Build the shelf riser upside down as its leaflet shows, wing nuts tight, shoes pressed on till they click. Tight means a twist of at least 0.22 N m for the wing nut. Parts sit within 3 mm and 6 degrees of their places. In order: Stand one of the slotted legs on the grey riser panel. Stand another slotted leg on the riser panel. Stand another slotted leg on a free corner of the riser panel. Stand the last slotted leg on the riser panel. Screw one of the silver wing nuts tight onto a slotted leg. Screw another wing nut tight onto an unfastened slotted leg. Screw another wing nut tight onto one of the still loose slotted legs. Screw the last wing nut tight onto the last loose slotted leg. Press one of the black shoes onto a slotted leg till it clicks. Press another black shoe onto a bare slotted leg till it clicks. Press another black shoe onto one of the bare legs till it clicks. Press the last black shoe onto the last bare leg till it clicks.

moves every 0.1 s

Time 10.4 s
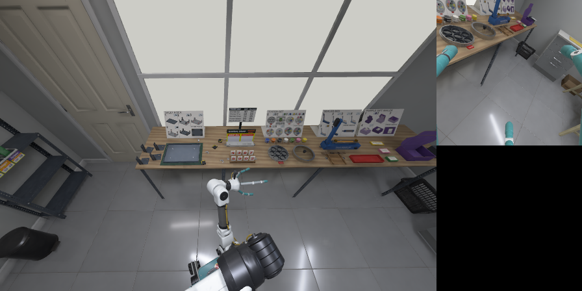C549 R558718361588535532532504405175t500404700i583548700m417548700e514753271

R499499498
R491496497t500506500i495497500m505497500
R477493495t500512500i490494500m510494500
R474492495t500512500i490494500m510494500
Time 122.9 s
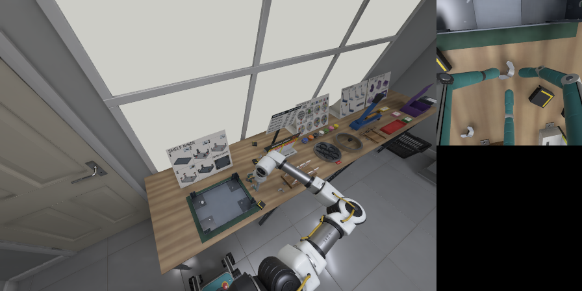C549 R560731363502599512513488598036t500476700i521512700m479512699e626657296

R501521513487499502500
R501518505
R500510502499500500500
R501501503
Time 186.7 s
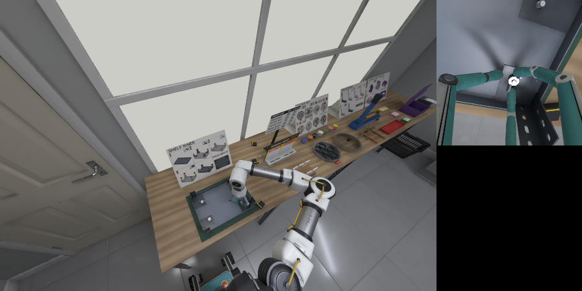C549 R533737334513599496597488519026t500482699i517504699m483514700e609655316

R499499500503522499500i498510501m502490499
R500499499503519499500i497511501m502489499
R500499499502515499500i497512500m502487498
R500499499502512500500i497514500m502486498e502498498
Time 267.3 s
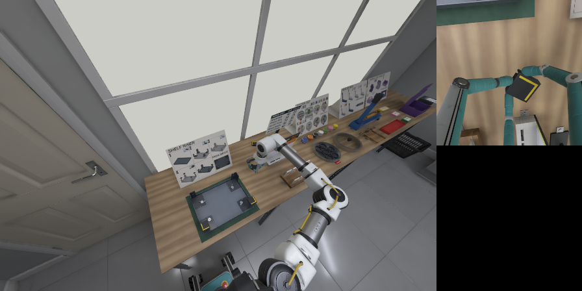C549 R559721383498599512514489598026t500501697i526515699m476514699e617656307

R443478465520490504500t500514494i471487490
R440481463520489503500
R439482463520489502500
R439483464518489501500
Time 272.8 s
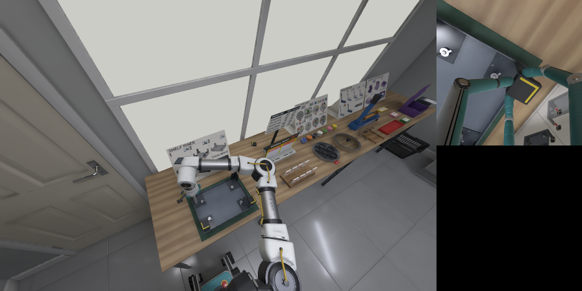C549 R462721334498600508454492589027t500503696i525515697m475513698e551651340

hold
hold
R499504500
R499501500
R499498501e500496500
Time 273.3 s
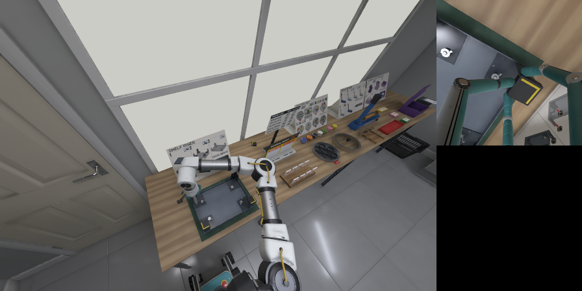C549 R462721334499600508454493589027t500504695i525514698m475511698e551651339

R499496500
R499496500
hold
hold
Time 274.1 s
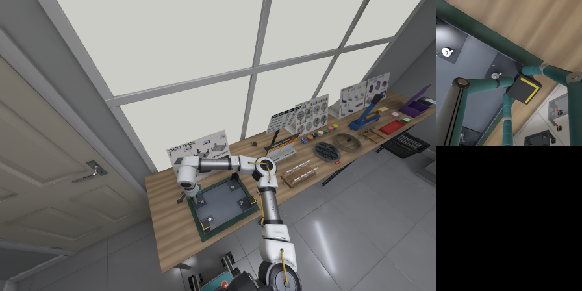C549 R463719333499600507454494589028t500501696i527514699m473512699e552649338

R499483500t500499499i501501499m499501499
R501467500501501500500t500501499i499500499m501500499
R508461504502507501500t500493500i504503500m496503500
R518469509504514502500t500477502i510506501m491507500
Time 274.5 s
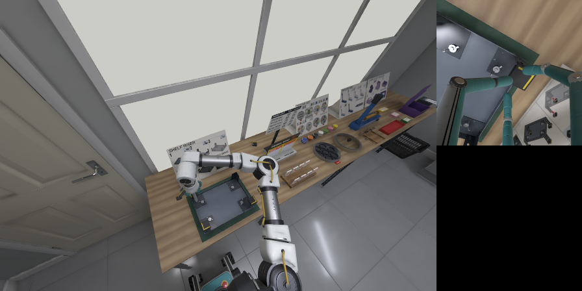C549 R464711333499600508457492590029t500499696i528515698m473513699e553645338

R529481518506523504500t500467504i514509502m487510501
R538490524508530506500t500471503i513508501m488509501
R543495527509534508500i507505500m493505500
R544497528509535509500t500493500i501501500m499502500e552502488
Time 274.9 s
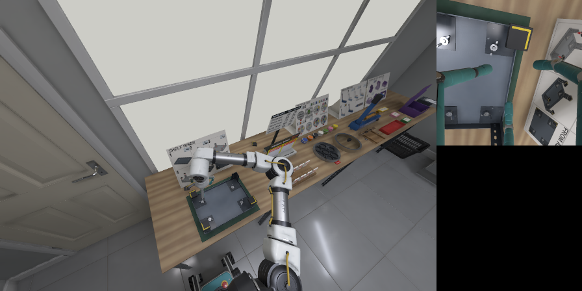C549 R476706342496598518490482598077t500463700i543525699m458523700e567643335

R544498528509535510500i498499500m502499500e550501485
R543497528509534510500i497498500m503498500
R543497527509534512500i496498500m504498500
R543498527508534513500i496498500m504498500
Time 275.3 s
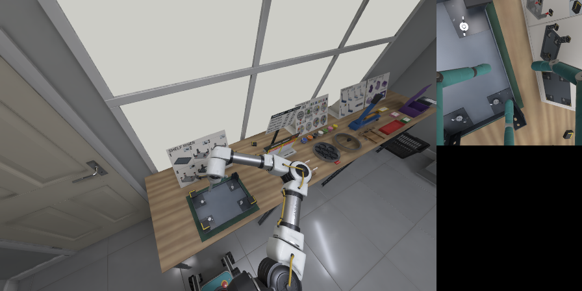C549 R493705356493594532540473588074t500461699i540523700m462522700e585644330

R544498528508533514500i496498500m504498500
R544498528508533515500i496498500m503498500
R543498529508533516500i496498500
R542499530507532517500
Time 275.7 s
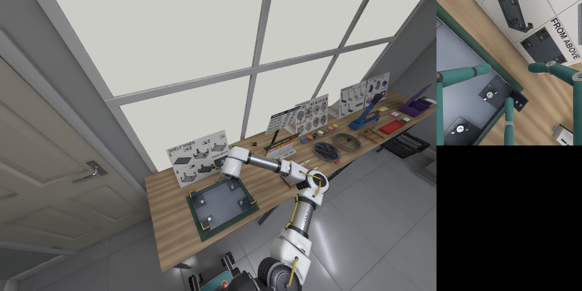C549 R507705366491590543573477564068t500461699i536521700m465520700e601649322

R541500531507532517500m501500500
R540502532506532518500
R539503533506532518500
R539504534506531519500
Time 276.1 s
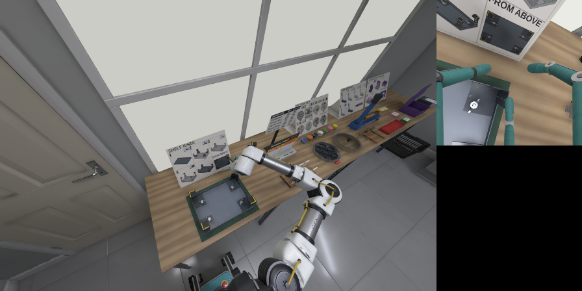C549 R524706381491584554597496523067t500461699i534520700m466520700e612654313

R538504536506531519500
R538505537506531520500
R536506539506531520500
R536508540505531520500
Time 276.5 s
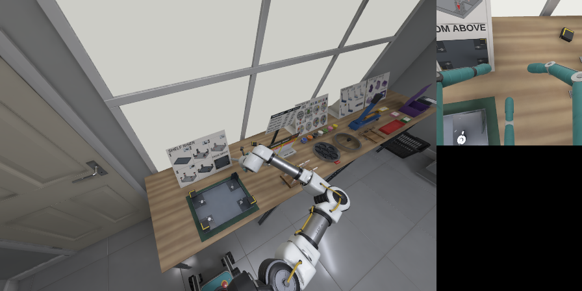C549 R536707394493578562598517489067t500461699i534520700m466520700e619657306

R534510541505531520500
R533512543505531520500
R531513545506531520500e496502505
R530513547506531520500e494500508
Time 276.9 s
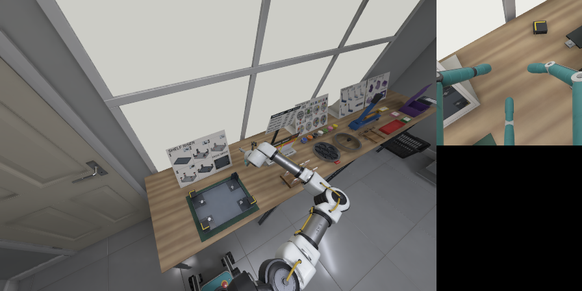C549 R550712413500573568575545452067t500461699i534520700m466520700e619658306

R528515548507531520500
R528516549507531519500
R526518550507531519500
R526518551508530519500
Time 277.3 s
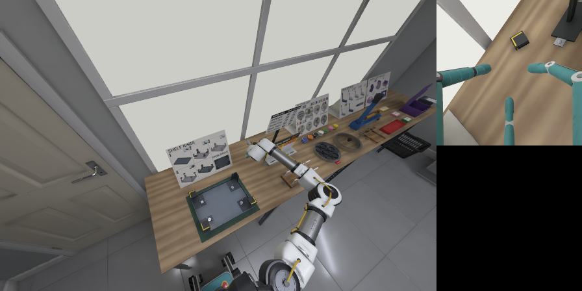C549 R561718431510569571538563433067t500461699i534520700m466520700e614658311

R526519551510530520500
R527518551511530520500
R527519551512530520500
R525518548512527519500
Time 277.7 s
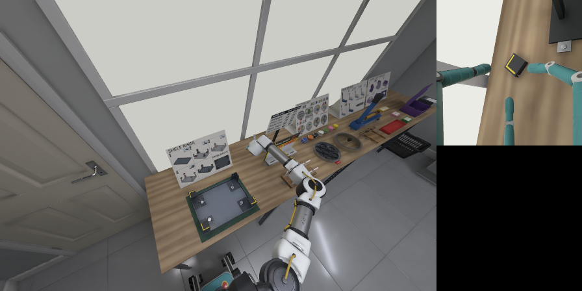C549 R571724448519565574500575434067t500461699i534520700m466520700e604662319

R516512532509518513500
R508504513505509506500
R501498501
hold
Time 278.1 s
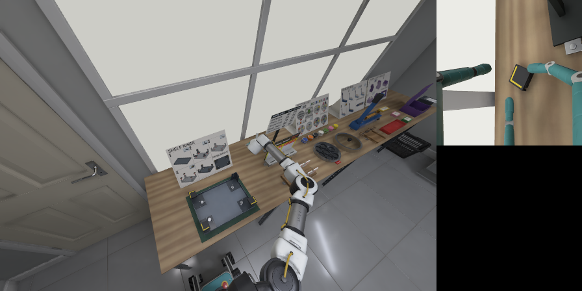C549 R576727456524562575481579441067t500461699i534520700m466520700e598664323

hold
hold
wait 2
R499497499
hold
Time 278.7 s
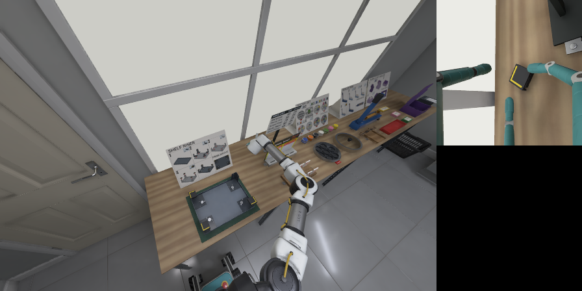C549 R575727456524561575481579442067t500461699i534520700m466520700e598665323

hold
R499498498
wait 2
R501503503
R503509508
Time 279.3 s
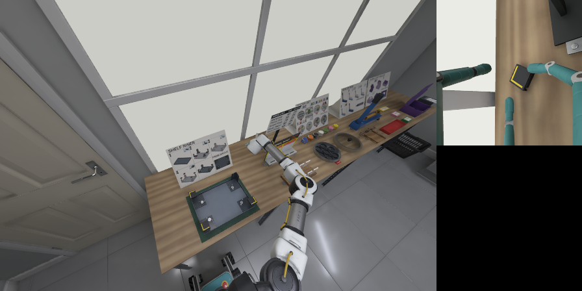C549 R576728458524561575481579442067t500461699i534520700m466520700e598665323

R504513511
R504513511
R503511509
R502510506500500500500
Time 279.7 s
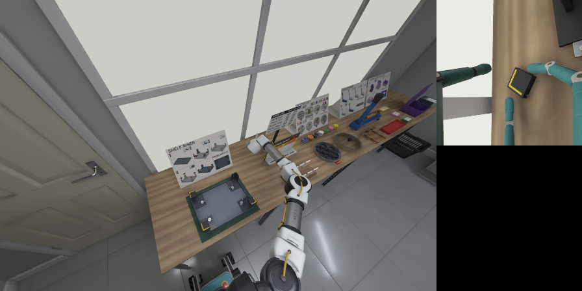C549 R577733461524562575481579441067t500461699i534520700m466520700e594667325

R501510504
R501509503
R501505502
R500502500
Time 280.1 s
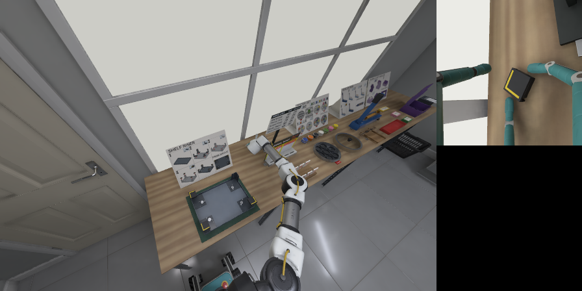C549 R578737463524562575481579441067t500461699i534520700m466520700e591669327

hold
Rt500503500i498499500m502498500
Rt500505500i496498500m504497500
Rt500505500i496498500m504497500
Rt500505500i496497500m505498500
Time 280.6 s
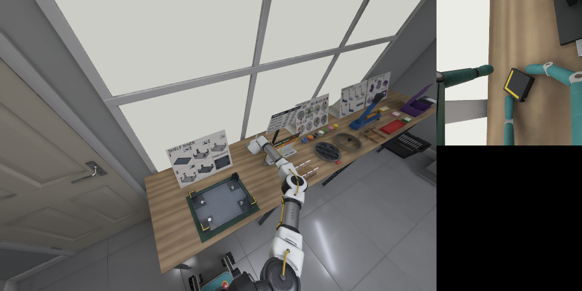C549 R578737464524562575481579441058t500465699i531518700m469517700e591669327

Rt500505500i496497500m505498500
Rt500505500i496497500m505498500
Rt500505500i495498500m505497500
Rt500505500i499500500m500499500
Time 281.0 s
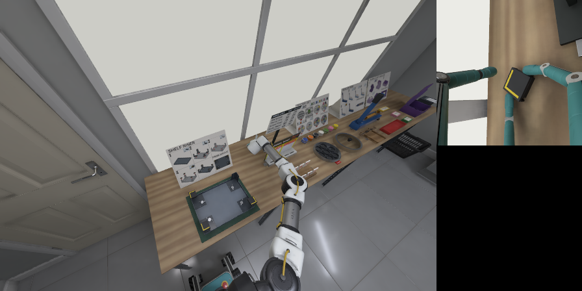C549 R578737463524562575481579441048t500472699i528515700m473515700e591669327

Rt500505500
Rt500505500m500501499
Rt500505500
Rt500505500
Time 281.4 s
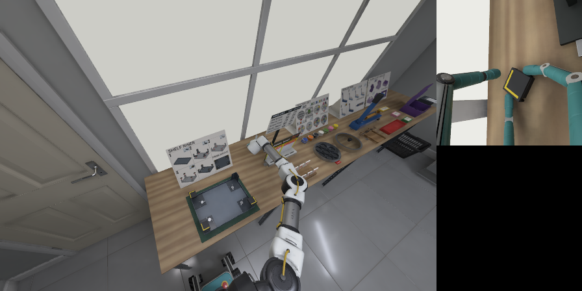C549 R578737463524562575481579441044t500478699i528516700m472516699e591669327

Rt500505500
Rt500505500m500501500
Rt500505500
Rt500505500
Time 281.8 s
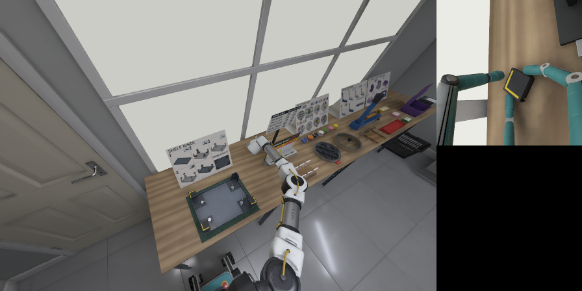C549 R578737463524562575481579441040t500485699i528516700m472516699e591669327

Rt500505500
Rt500505500
Rt500505500
Rt500505500
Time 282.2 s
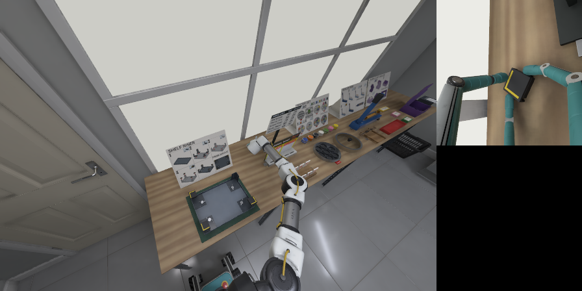C549 R578737463524562575481579441036t500492699i528516700m472516699e591669327

Rt500505500
Rt500501499i496498499m502498500
Rt500504497i490495497m509495498
Rt500509496i483491496m516491496
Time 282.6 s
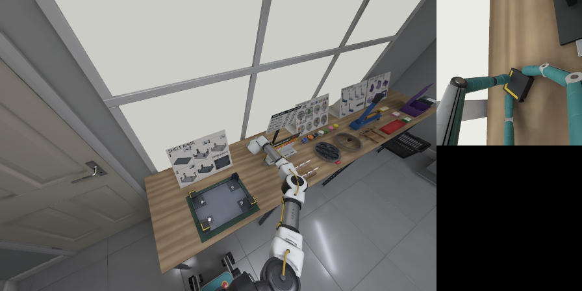C549 R578737463524562575481579441032t500496699i527515699m472516699e591669327

Rt500512495i481490494m520490494
Rt500508497
R499497497i481493495
R498491495t500505498
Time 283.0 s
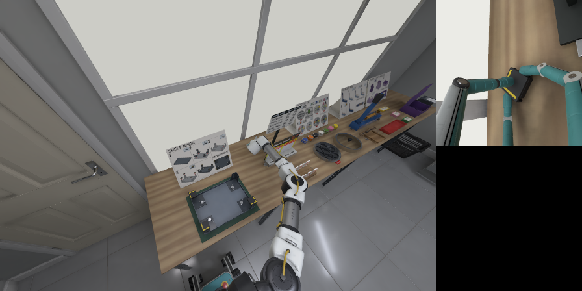C549 R578737463524562575481579441026t500503696i525511698m474512699e591669327

R498485493
R497481491i481494495m520493495
R497482490
R497487493
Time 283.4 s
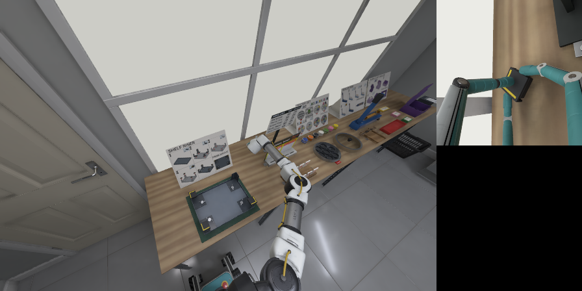C549 R577733462524562575481579441026t500503696i525511698m474512699e594667325

hold
R498497498
hold
Rt500504498i481495495
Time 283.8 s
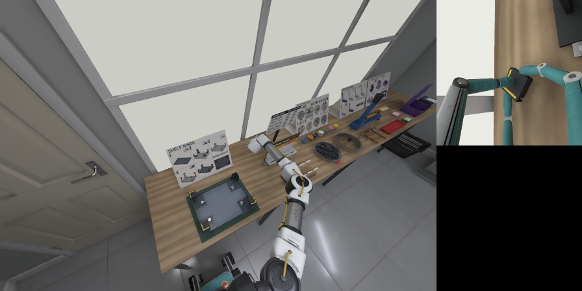C549 R577731461524562575481579441026t500503696i525511698m474512699e594666325

R498496495500501500500
R490490483499506500500i480495495m520494495e499494500
R480483468499511501500e500490501
R473477459499514501500
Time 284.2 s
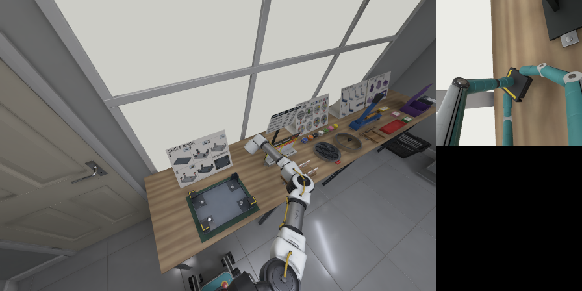C549 R572727454530563572475578443026t500503695i525511699m474512699e595664325

R472476455500515500500
R472478454499515500500
R472478453499516500500
R471480453499516501500t500504499m521495495
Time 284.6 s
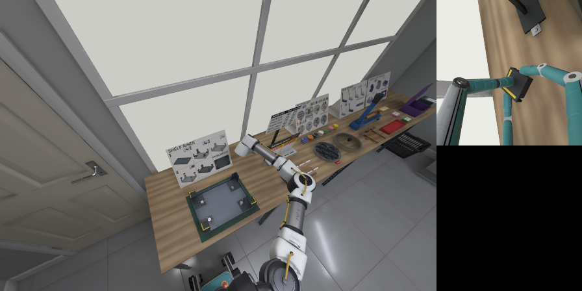C549 R564720437542563565465578448026t500503695i525511699m474512699e595661325

R470481452499516501500
R470482451499516501500
R470482450499516501500e481493510
R470483450499516501500e478493511
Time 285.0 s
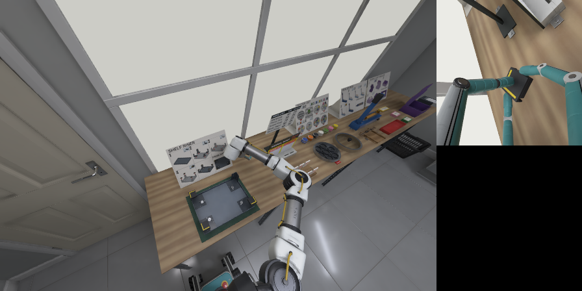C549 R554714419552564556454577455027t500503696i525511699m474512699e590659328

R469484450499516500500e474489512
R469486449499516500500e471482512
R469486449499517500500i479495494m521495494e469474511
R469485448499517500500e466470510
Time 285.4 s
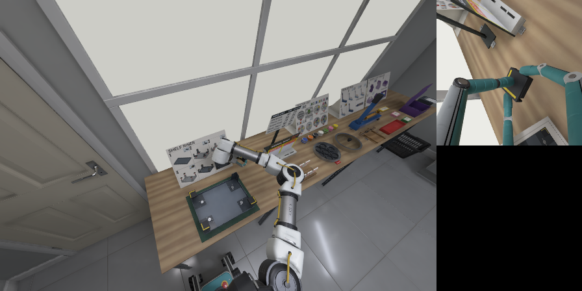C549 R544710401562565545446576465027t500503696i525511699m474512699e581653332

R468485448499517499500e461461508
R469486448500516499500i479496494e457452504
R470486449501516498500
R473490452501515498500
